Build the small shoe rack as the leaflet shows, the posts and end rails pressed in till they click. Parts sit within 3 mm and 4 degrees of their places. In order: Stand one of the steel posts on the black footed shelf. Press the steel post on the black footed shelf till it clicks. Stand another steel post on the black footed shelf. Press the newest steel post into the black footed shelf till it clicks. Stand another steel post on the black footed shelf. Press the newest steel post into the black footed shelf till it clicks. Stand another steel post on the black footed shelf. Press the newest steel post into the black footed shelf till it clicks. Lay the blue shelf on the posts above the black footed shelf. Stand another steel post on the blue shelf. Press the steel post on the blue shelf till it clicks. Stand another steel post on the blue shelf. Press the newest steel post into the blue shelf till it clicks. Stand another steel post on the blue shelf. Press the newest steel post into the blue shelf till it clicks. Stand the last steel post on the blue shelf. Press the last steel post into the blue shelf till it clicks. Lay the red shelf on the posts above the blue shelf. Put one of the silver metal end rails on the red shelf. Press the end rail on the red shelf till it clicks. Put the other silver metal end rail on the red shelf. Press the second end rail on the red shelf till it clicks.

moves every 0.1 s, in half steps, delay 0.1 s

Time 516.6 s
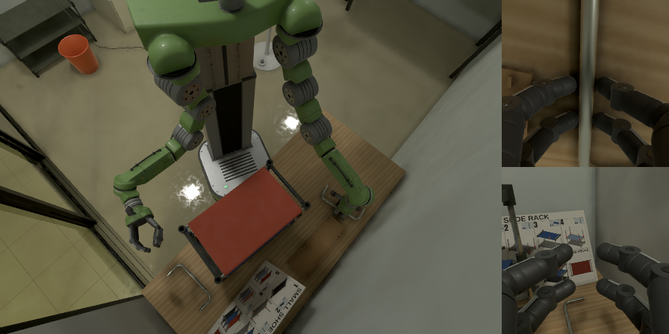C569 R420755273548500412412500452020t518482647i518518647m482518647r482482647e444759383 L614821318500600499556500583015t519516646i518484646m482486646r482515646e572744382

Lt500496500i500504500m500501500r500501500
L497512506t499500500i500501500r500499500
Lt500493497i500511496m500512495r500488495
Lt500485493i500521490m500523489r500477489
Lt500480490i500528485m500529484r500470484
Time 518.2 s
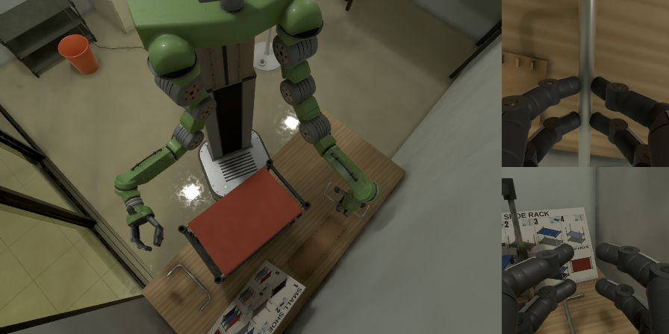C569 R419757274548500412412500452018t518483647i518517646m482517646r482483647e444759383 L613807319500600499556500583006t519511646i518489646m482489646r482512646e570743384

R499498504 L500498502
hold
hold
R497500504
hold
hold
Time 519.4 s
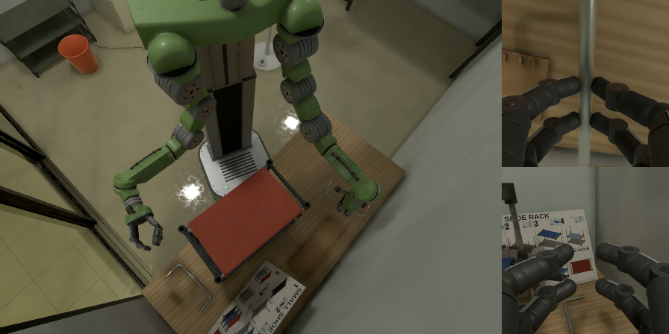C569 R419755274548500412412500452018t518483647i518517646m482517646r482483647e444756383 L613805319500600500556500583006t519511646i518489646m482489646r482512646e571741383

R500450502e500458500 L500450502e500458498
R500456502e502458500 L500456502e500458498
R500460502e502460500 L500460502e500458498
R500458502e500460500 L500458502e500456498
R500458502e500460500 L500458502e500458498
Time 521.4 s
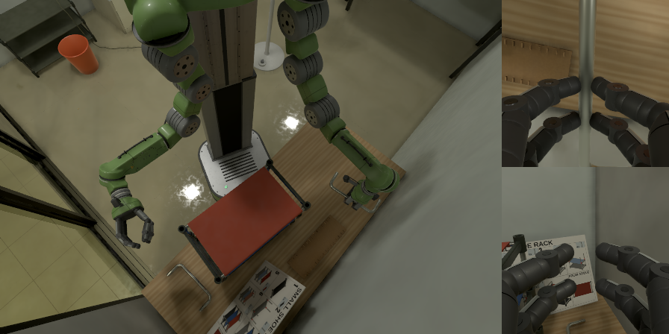C569 R419727274548501412412500452018t518483647i518517646m482517646r482483647e444729383 L610772318497600497559504581006t519511646i518489646m482489646r482512646e569714385

L426412494485512518500
L424410492485512518500
L422412491485512518500
L420416491487512520500
L419418489485512520500
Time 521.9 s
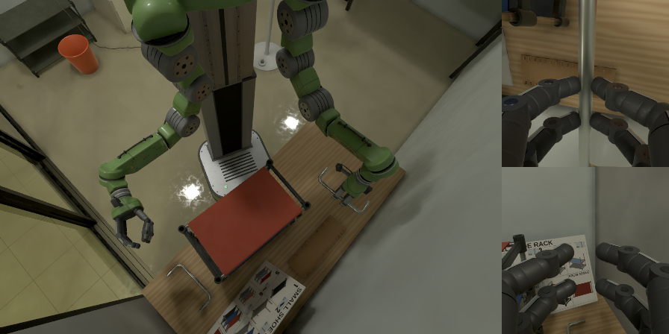C569 R419727274548500412412500452018t518483647i518517646m482517646r482483647e444729383 L588748315481597483565525572006t519511646i518489646m482489646r482512646e564711389

L415420486485512520500
L413424486485510522500
L409426483485510522500
Re500498500 L408432481485510524500e484490498
L404438477483508524500
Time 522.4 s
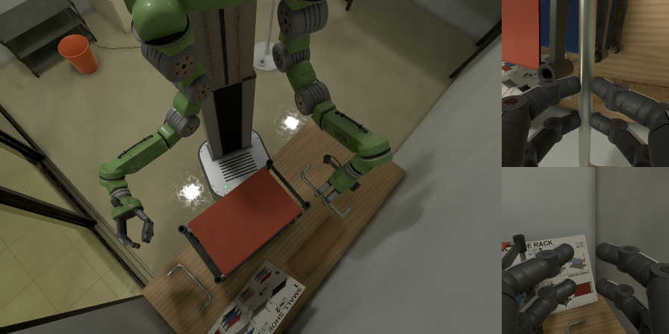C569 R419727274548500412412500452018t518483647i518517646m482517646r482483647e444729383 L565728311463589473565545561006t519511646i518489646m482490646r482512646e559704391

L403446474483506524500
L401450472482506526500
L399456468482506526500
L400462466480504526500
L398468464480502526500
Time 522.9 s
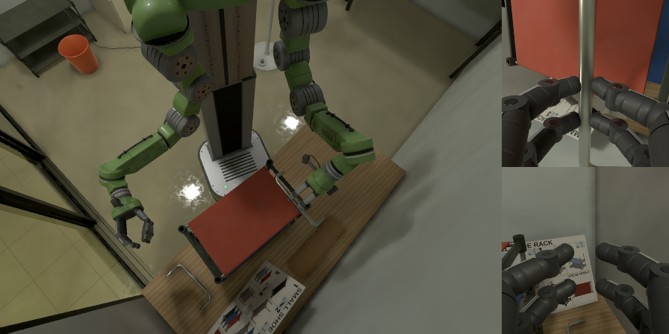C569 R419727274548500412412500452018t518483647i518517646m482517646r482483647e444729383 L539715302444574463556567549006t519511646i518489646m482490646r482512646e554705390

L396472461478500527500
L397478459478500527500
L397484457478500527500t500482491i499527485
L397488456478500527500
L397490454476498527500
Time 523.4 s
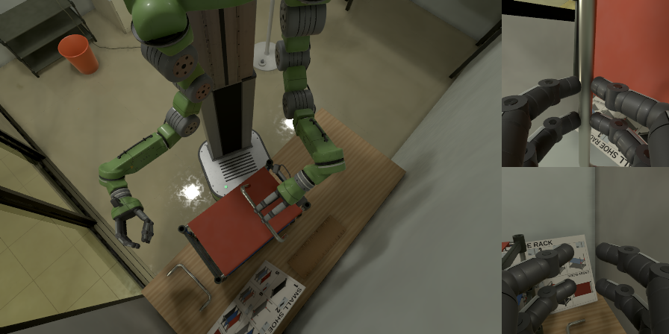C569 R419727274548501412412500452018t518483647i518517646m482517646r482483647e444729383 L511708290429552452539585535006t519511646i518489646m482490646r482512646e548710389

L400496452474496527500
L400498450474496527500
L400504450474496527500
L400506450474494527500
L400510448474494527500
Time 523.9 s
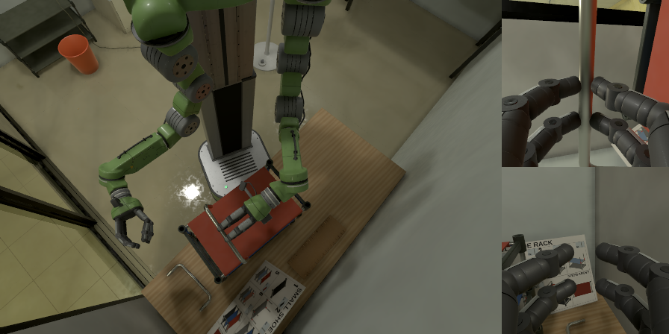C569 R419727274548501412412500452018t518483647i518517646m482517646r482483647e444729383 L484707276421522442517597515006t519511646i518489646m482490646r482512646e540715387

L406514451476494525500
L432530464483496518500
L462544481490496511500
L487534494
L498512502498498502500
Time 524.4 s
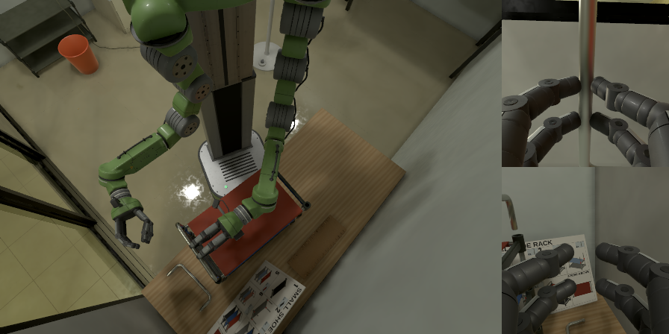C569 R419727274548501412412500452018t518483647i518517646m482517646r482483647e444729383 L466713266421501438501600501006t519511646i518489646m482490646r482512646e532716381

hold
hold
hold
hold
L504500499
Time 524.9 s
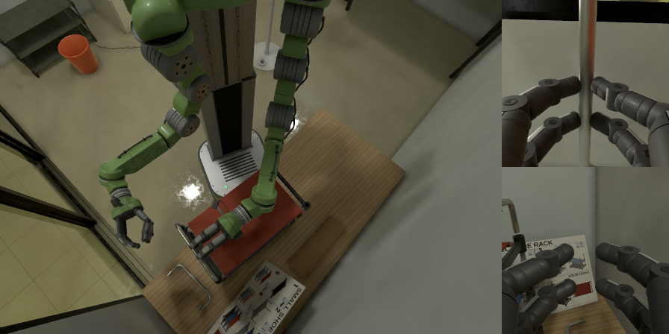C569 R419727274548500412412500452018t518483647i518517646m482517646r482483647e444729383 L466714266422500438500600500006t519511646i518489646m482490646r482512646e532717381

L508502497498500500500
hold
L504500503
L501506504
L499514504
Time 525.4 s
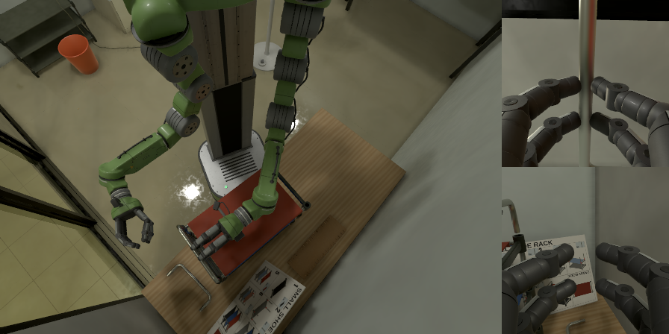C569 R419727274548500412412500452018t518483647i518517646m482517646r482483647e444729383 L467715265422500438500600499006t519511646i518489646m482490646r482512646e532717380

L500518502
L502516502
L502518502
L501516504
L501508504i499527485m499527486r499472485
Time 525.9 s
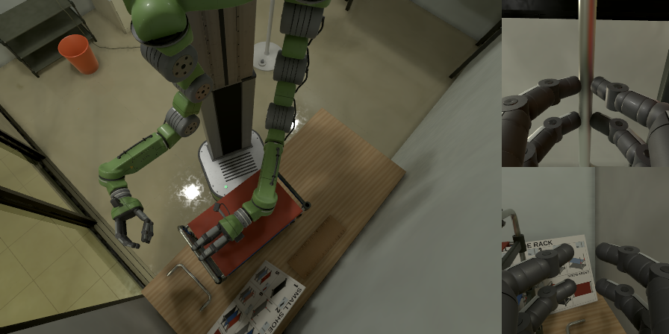C569 R419727274548500412412500452018t518483647i518517646m482517646r482483647e444729383 L467720265422500438500600499006t519511646i518489646m482490646r482512646e532717380

hold
hold
hold
R512486502500494500500t500503500i500497500m500498500r500503500 Lt500486494i499521490m499521490r499479490
R526474500500484500500t500505500i500495500m500495500r500505500 L502500502t500495498i500507497m500508497r500492497
R541460498500474500500t500502499i500497499m500497499r500503499 Lt500501500i500499500m500499500r500501500
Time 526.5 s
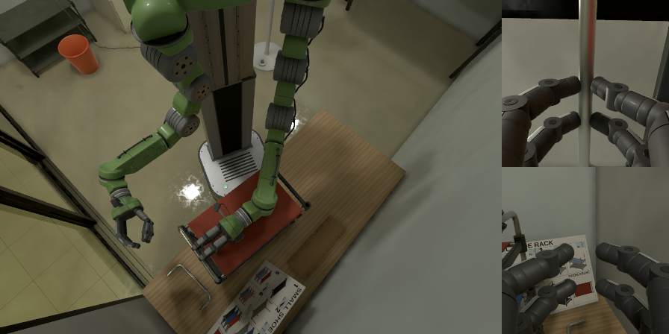C569 R419727274548500412412500452018t518483647i518517646m482517646r482483647e444729383 L467721265422500438500600499006t519511646i518489646m482489646r482511646e532717380

R551452497500466500500t500508497i500488496m500488496r500512496 L502500500t500501500i500499500r500501500
R557446496498460500500t500502499i500497499m500497499r500503499 L510500489t500502500i500499500m500499500r500502500
R557446496498460500500t500508497i500488495m500489495r500512495 L519498476t500503500i500499500m500499500r500502500
R559454496500460500500t500498502i500504502m500504502r500496502 L529498466t500503500i500498499m500498499r500503500
R559464494500460500500t500502500i500496499m500496499r500505499 L533498462m500497499r500503500
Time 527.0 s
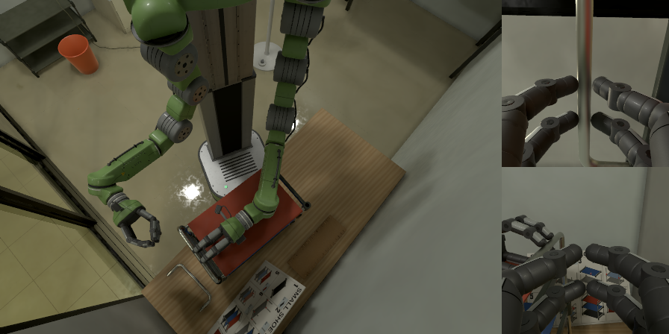C569 R432716273570500429429500430002t518490645i518508644m482508644r482492645e438726374 L468721264422500438500600499011t519513646i518486646m482487647r482514646e533716377

R561478494500460500500t500496502i500506503m500505503r500494503 L529498468m500498500
R561490496500460500500 L521496477t500501500i500498500m500497500
R559496498500460500500 L512496489r500501500
R561496496498462500500 Lt500502500m500498500r500501500
R574498492498466500500 Li500499500r500501500
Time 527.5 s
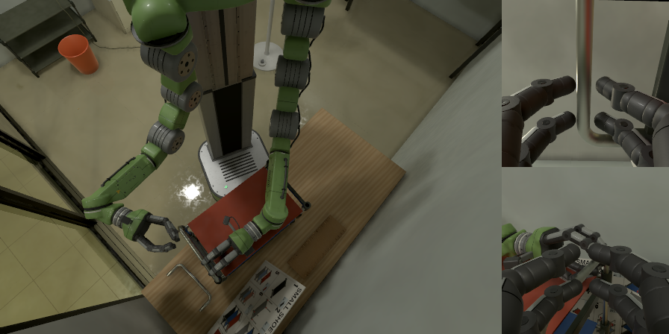C569 R450710272592500461461500408007t518488646i518511646m482511646r482489647e433721361 L475721255422500438500600499017t519516646i518483646m482483646r482517646e534711370

R582502489500474502500 Lt500501501i500499501
R574508490500486502500 Lt500501501i500499501
R555516494 Lr500501500
R530528500500500500500
R513534506
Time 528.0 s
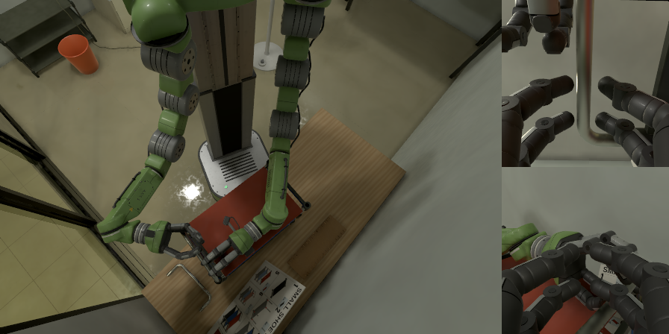C569 R466711270598500480480500402008t518488646i518512646m482512647r482488647e436719354 L475721255422500438500600499020t519518647i518482647m482482646r482518646e534711370

R503540508
R503550508
R503552505
hold
Rm500495498
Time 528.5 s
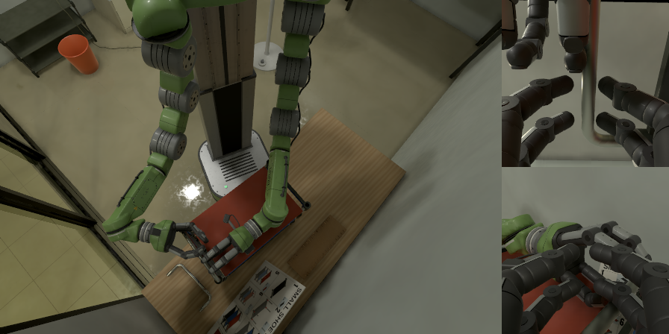C569 R469714271598503479479497402008t518488646i518512646m482516648r482488647e436719354 L475720256422500438500600499020t519518647i518482647m482482646r482518646e534711370

R502544500m500494498
R502526500m500494498r500500499
R498506500m500493498
R488488500
R471474504t500497500i500504500m500497498r500496500
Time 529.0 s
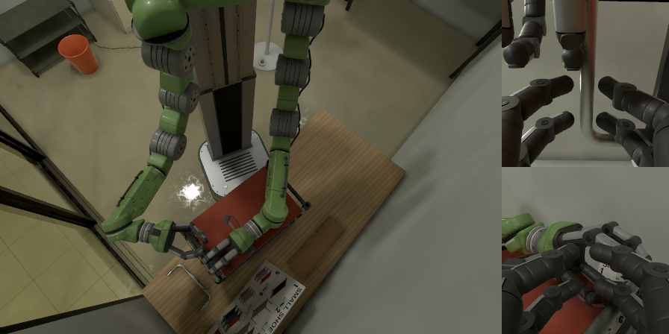C569 R469714270598504479480498402008t518488646i518512646m482515647r482488646e436719354 L475721256422500438501600499020t519518647i518482647m482482646r482518646e534711370

R442472514501506492500t500495500i500505500m500501499r500494500
R420478523499514496500m500505501r500495501
R420488523498524498500m500506501
R435494517500532500500m500504501
R444500510500536500500i500501500
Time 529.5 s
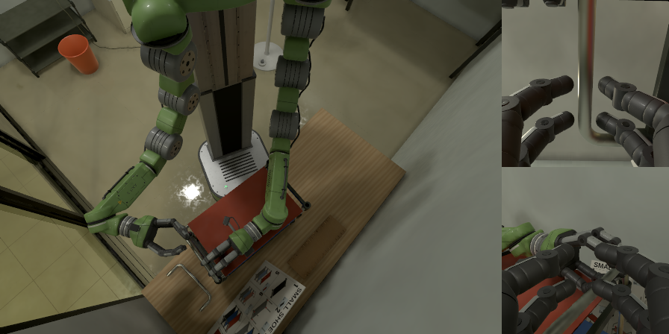C569 R454709272595500470470499405017t518483646i518516646m482514646r482483647e432719358 L474721255422500438501600499020t519518647i518482647m482482646r482518646e534711370

R449500507500536500500r500501500 Lt500497500i500503500m500502500r500498500
R449506507500536498500 Lt500494500i500505500m500504500r500496500
R446514509500536498500 Li500505500r500496500
R446526511500536500500 Lt500494500i500505500m500504500r500496500
R448536511500538500500 Lt500499500i500505500m500504500r500496500
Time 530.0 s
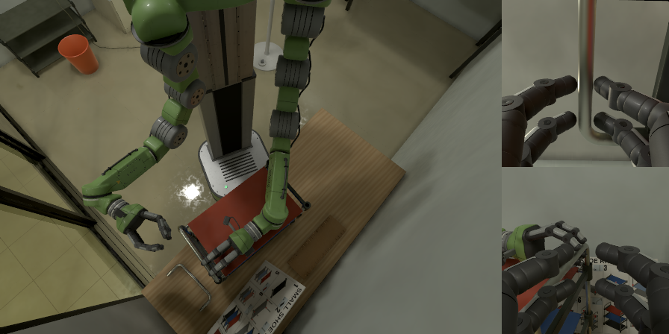C569 R439711273581500441441500419018t518483646i518517647m482516646r482483647e435724370 L475721255422500438500600499012t519514647i518485647m482485646r482516646e534711370

R448544511500538500500 Li500501499m500504500r500496500
R450548509500536500500 Lt500498499i500502499m500501500r500499500
R454544508500532500500 Lt500489496i500512495m500510496r500489496
R461540507500530500500 Lt500482492i500523489m500520490r500479489
R469530506500524500500 L502492502t500477489i500530484m500528485r500471484
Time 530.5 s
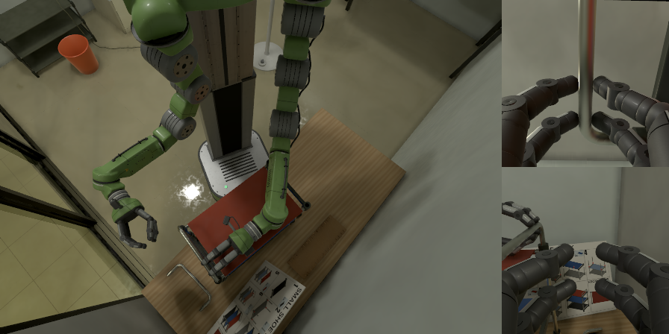C569 R424722274558500419419500442018t518483646i518517647m482516646r482483647e442727380 L475721255422500438501600499009t519513647i518487647m482488647r482513647e534711370

R481518505500516500500 L501486504m500527485r500473485
R491506505 Lt500479489
hold
L502496502m500526486
hold
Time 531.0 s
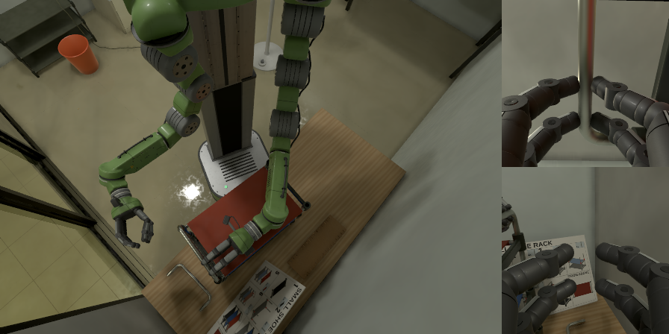C569 R419727274548500412412500452018t518483646i518517647m482516646r482483647e445728383 L475720255422500438501600499006t519511647i518489646m482489646r482512646e534711370

hold
hold
L501496504
R504498503
hold
L501498504
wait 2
L501504504
L501510504t500484492i500522489m500520490r500479490
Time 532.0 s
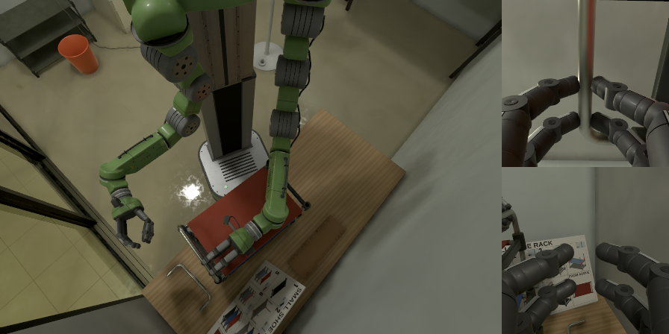C569 R419727274548500412412501452018t518483646i518517647m482516646r482483647e445728384 L475720255422500438501600499006t519511647i518489646m482489646r482512646e534711370

L501510504t500494498i500508497m500507497r500493497
Lt500501500i500499500m500499500r500501500
Lt500501500i500499500m500499500r500501500
Lt500502500i500499500m500499500r500502500
Lt500502500i500499500m500499500r500502500
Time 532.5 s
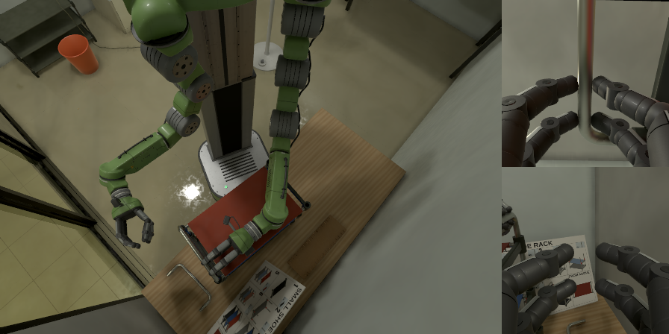C569 R419727274548500412412500452018t518483646i518517647m482516646r482483647e445728384 L475721255422500438500600499011t519513647i518486647m482486646r482514646e534711370

Lt500506500i500495500m500495500r500505500
Lt500506499i500493499m500493499r500506500
Li500495499m500494500r500504500
Lm500497501
R503502506t500498500i500502500m500503500r500498500 L505496507
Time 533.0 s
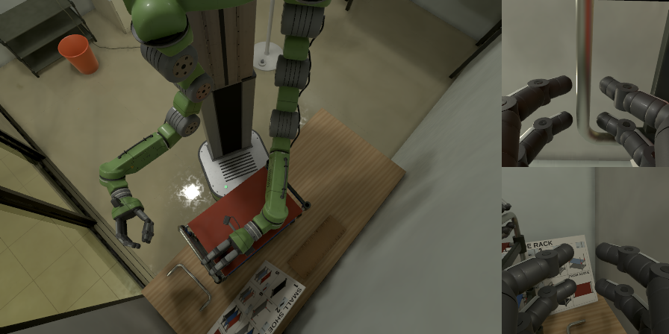C569 R419727274548500412412501452018t518483646i518517647m482516646r482483647e445728383 L475722255422500438501600499023t519520646i518480646m482480646r482519646e534711370

R509522519505498505500 L522496519r500501500
R517546535511498510500 L538492531t500498501i500501501m500503500r500499501
R526566548516498512500 L543466536t500498499i500503499m500506498r500496499
R531578555520496513500 L536432531t500491497i500513496m500515495r500486495
R531584557522494513500 L520406517t500498499i500503499m500503499r500497499
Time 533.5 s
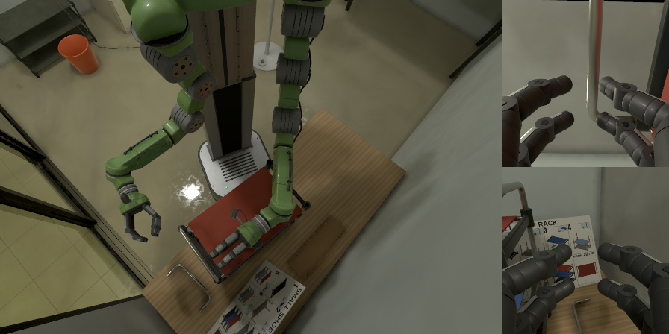C569 R422736280548509413413499452022t518481646i518519647m482519646r482482647e449729387 L481719260422500438501600500022t519519647i518481646m482482647r482519647e537715376

R529586556522496513500 L505396507t500501501i500498501m500496501r500503501
R529584554522496513500 L498392502t500504502r500507503
R529584554522496515500 L498396502i500497502
R531584557522496515500 L500410502m500498501
R533584557522496513500 L502430502
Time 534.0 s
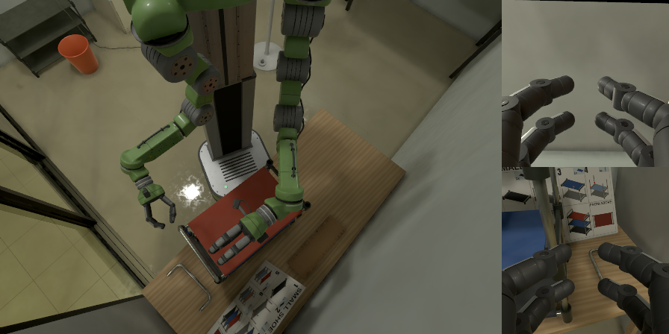C569 R431762296549534420415498448022t518481646i518519647m482519646r482481647e457729395 L483691262422500438501600500019t519518646i518482646m482482646r482518647e538712376

R533584557522494513500 L503458505
R531584557522494515500
R529584554522496515500
R529584554522496513500
R531584555522496513500 L500498502
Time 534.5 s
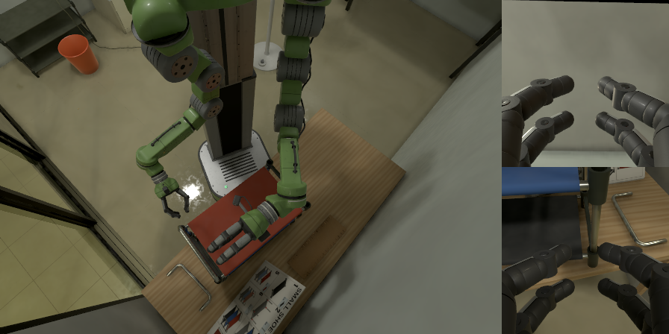C569 R438785310546555430417498444022t518481646i518519647m482519646r482481647e465728401 L483684262422500438501600500019t519518646i518482647m482482647r482518647e538709374

R531584555522496515500
R531584555522496515500
R529580552522496513500
R524566546518498513500
R517550535513498510500
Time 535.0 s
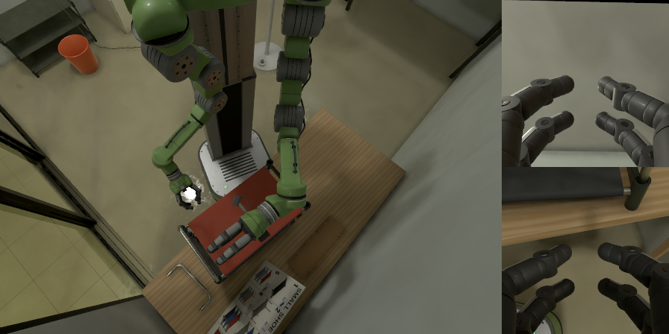C569 R446808324541573445420500441022t518481646i518519647m482519646r482481647e469727407 L483684262422500438501600499019t519518646i518482647m482482647r482518647e538709374

R509526519507498505500
R505510509504500503500
hold
R500498502
hold
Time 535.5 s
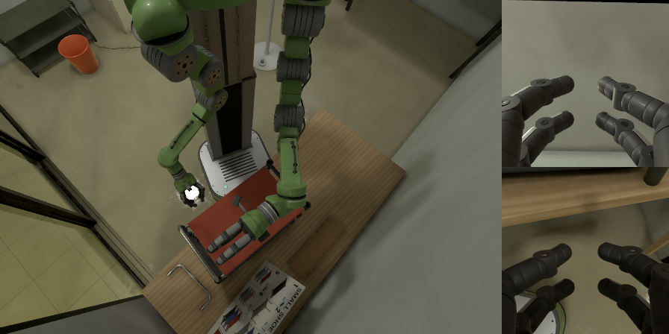C569 R448813328538577448420500440022t518481646i518519647m482519646r482481647e469727409 L483684262422500438501600499019t519518646i518482647m482482647r482518647e538709374

B500496502
B500489506
B500481512
B499473516
B499466520
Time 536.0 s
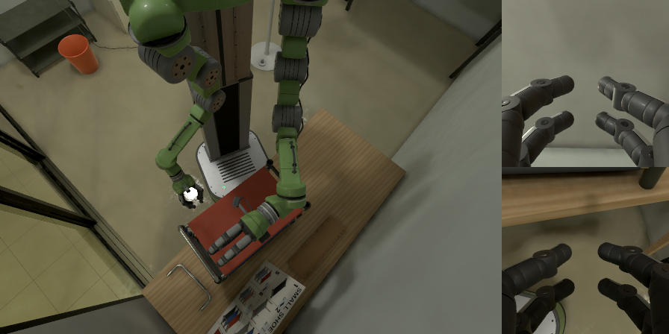C569 R446812325539577449421499438022t518481646i518519647m482519646r482481647e466727408 L483684260423500436500600499019t519518646i518482647m482482647r482518647e535709373

B499459524
B500454528
B500449531
L500500500 B500444533
B500440535
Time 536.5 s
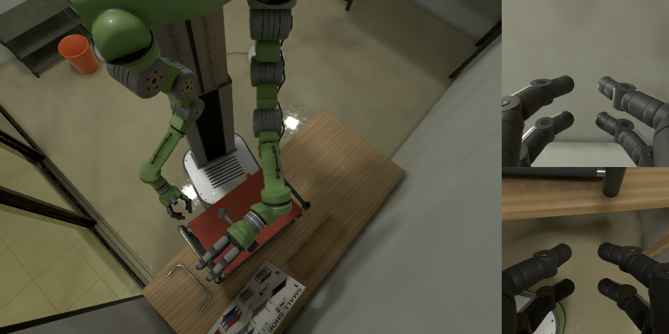C569 R433813312544577453428500431022t518481646i518519647m482519646r482481647e448727397 L477684251430500429501600499019t519518646i518482647m482482647r482518647e520709369

B500438537
B501437538
B500436538
B500437538
B500439537
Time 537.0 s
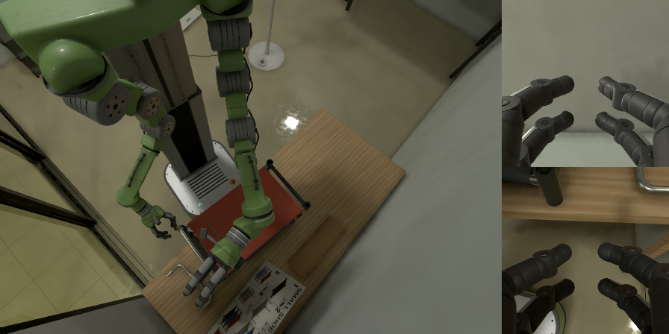C569 R419813292550577460438500422022t518481646i518519647m482519646r482481647e422727379 L470684237440500420501600500019t519518646i518482647m482482647r482518647e497709360

B501442535
B500444533
B500449530
B499455527
B500461524
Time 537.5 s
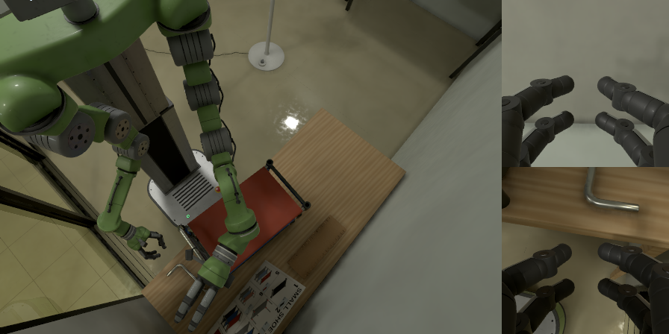C569 R410813274554577466447500415022t518481646i518519647m482519646r482481647e401727359 L467684225449500414501600500019t519518646i518482647m482482647r482518647e478709350

B499467520
B500474515
B499482510
B500490506
hold
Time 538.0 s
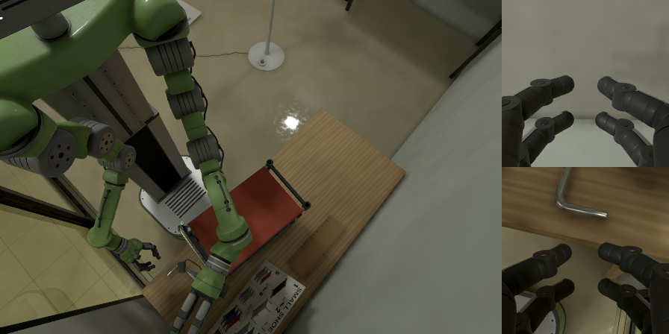C569 R405813263557577470453500412022t518481646i518519647m482519646r482481647e391727347 L465684218455500410501600500019t519518646i518482647m482482647r482518647e468709343

hold
hold
hold
hold
hold
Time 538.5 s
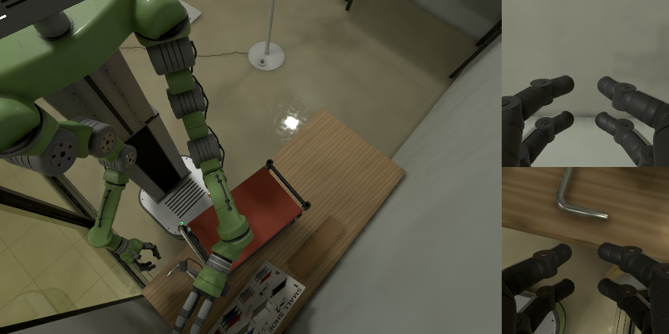C569 R406813263557577470453500412022t518481646i518519647m482519646r482481647e391727346 L466684219456500410501600500019t519518646i518482647m482482647r482518647e468709343

hold
hold
hold
hold
R518488484503502505500
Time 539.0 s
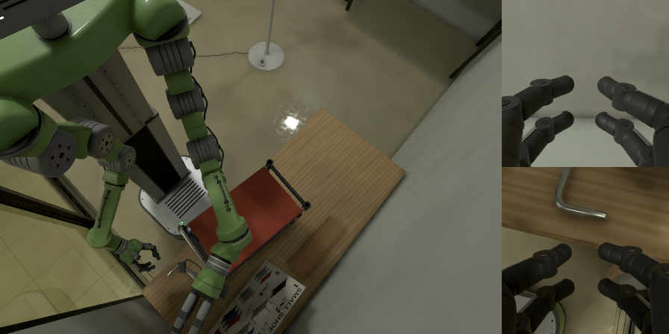C569 R405813263557577470453500412022t518481646i518519647m482519646r482481647e390727346 L466684218456500410501600500019t519518646i518482647m482482647r482518647e468709343

R539478465507504507500
R555470449509506511500
R567468441510508514500
R575466436512508514500
R579468438514510516500
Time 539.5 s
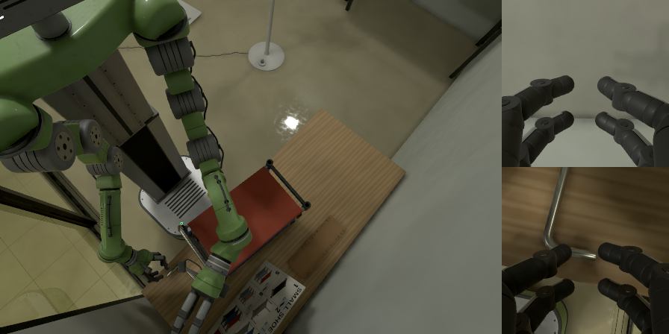C569 R418807252548584473449502414022t518481646i518519647m482519646r482481647e380728342 L465684218456500410501600500019t519518646i518482647m482482647r482518647e468709343

R584476445516510518500
R585484453517512521500
R577494466519512525500
R567502481520512527500
R553504495520512527500
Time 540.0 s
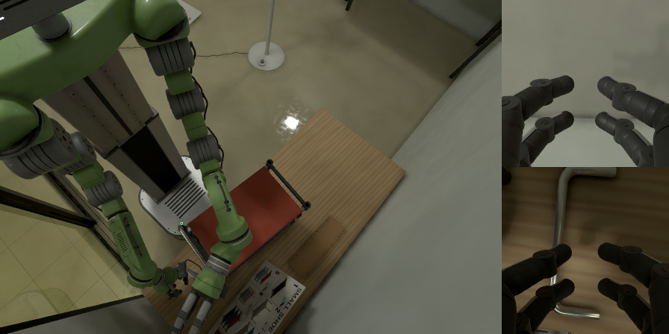C569 R438804239528595483440503420022t518481646i518519647m482519646r482481647e382729318 L466684218456500410501600500019t519518646i518482647m482482647r482518647e468709343

R542504504519512527500
R529506512519510527500
R518510515517510525500
R510524514514508518500
R505534509509504511500
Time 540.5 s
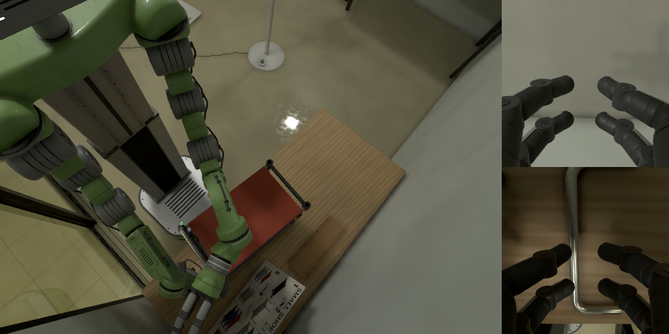C569 R446807241503600497432500427022t518481646i518519647m482519646r482481647e396725302 L466684218456500410501600500019t519518646i518482647m482482647r482518647e467709343

R501526506
hold
hold
hold
hold
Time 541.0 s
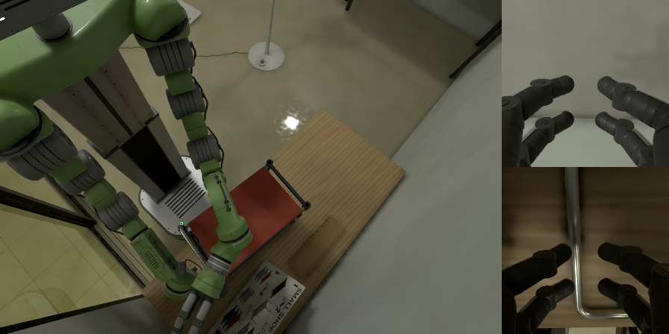C569 R447811242500600500431500427022t518481646i518519647m482519646r482481647e399725299 L466684218456500410501600500019t519518646i518482647m482482647r482518647e467709343

hold
R500500500
R500500500
hold
hold
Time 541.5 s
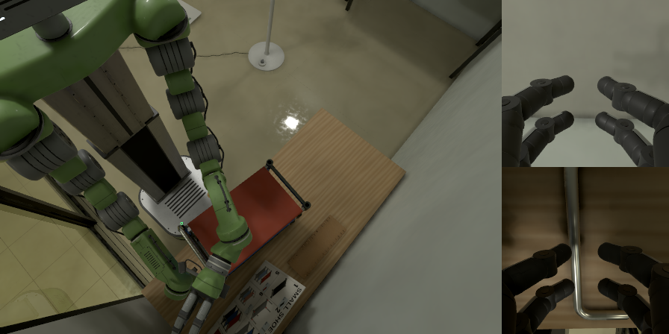C569 R447812242500600500431500427022t518481646i518519647m482519646r482481647e400725298 L466684218456500410501600500019t519518646i518482647m482482647r482518647e468709343

R507514509
R514530514
R512536514
R509530507
R503528505
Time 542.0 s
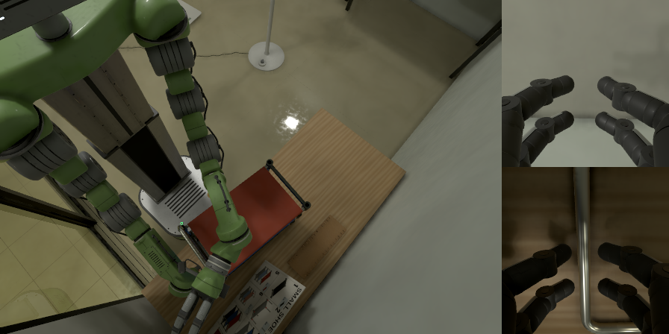C569 R449817243500600500431500427022t518481646i518519647m482519646r482481647e402725297 L466684218456500410501600500019t519518646i518482647m482482647r482518647e467709343

R500526502
R498514502
Rt500502500i500498500m500498500r500502500
R497510504t500504500i500496500m500496500r500504500
Rt500504500
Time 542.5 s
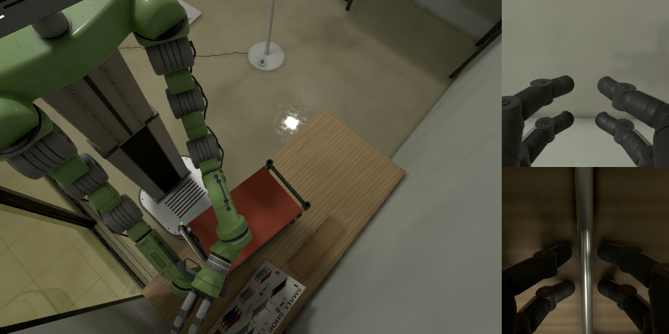C569 R450821243500600500431500427021t518482646i518518646m482519646r482482646e403725295 L465684219456500410501600500019t519518646i518482647m482482647r482518647e467709343

Rt500504500i500496500
Rt500504501i500496501m500497501r500504501
Rm500497501
Rt500505500i500496500m500496500r500504500
Rt500506499i500494500m500495500r500505500
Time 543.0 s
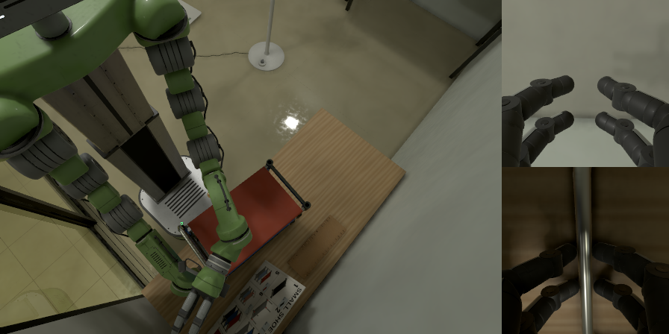C569 R450821243501600500432500427013t518485647i518514647m482515647r482486647e403725295 L466684219456500410501600500019t519518646i518482647m482482647r482518647e468709343

Rt500507499i500499500m500495500r500505500
Rt500505498i500493498m500494498r500506498
R493512505t500512494i500482492m500483492r500517492
Rt500519489i500472484m500473485r500527485
R493506505t500520489i500470483m500472484r500528484 L498498500502500500500i500502500m500501500r500499500
